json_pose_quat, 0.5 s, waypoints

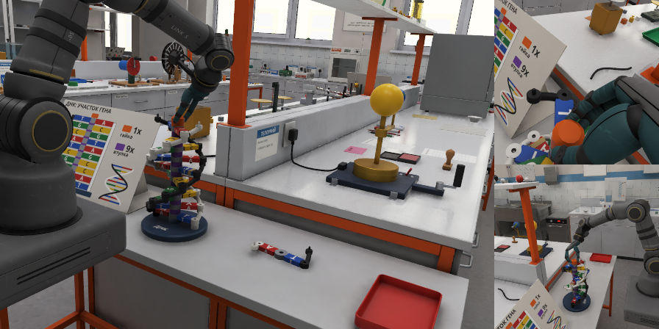R 472 37 299, -32 39 -87, 88 46 -12, 25, tips 12 18 104, 17 55 105, 3 56 105. Base. Camera -341 -646 487, 83 49 -27, 52 -85 7
{"arm": {"position": [0.472, 0.037, 0.299], "rotation": [0.245, -0.513, -0.819, -0.083], "gripper": 0.025, "thumb": [0.012, 0.018, 0.104], "index": [0.017, 0.055, 0.105], "middle": [0.003, 0.056, 0.105]}, "base": [0.000, 0.000, 0.000]}

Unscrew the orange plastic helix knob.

{"arm": {"position": [0.471, 0.037, 0.299], "rotation": [0.263, -0.079, -0.961, 0.035], "gripper": 0.026, "thumb": [0.012, 0.017, 0.104], "index": [0.017, 0.057, 0.105], "middle": [0.003, 0.057, 0.105]}, "base": [0.000, 0.000, -0.001]}
